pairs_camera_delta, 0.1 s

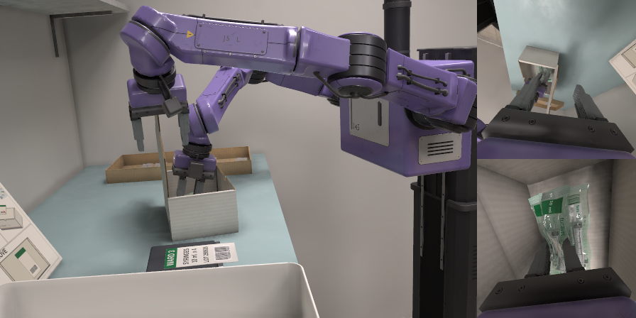R -122 106 1154, -18 95 25, 96 12 24, 28. L -141 -37 892, -2 74 68, -97 15 -19, 70. Base. Camera 391, -7 -97 -22

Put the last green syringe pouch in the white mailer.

R: position x=+0 y=+0 z=+0 | base forward=+0 left=+0 turn_left=+0.0
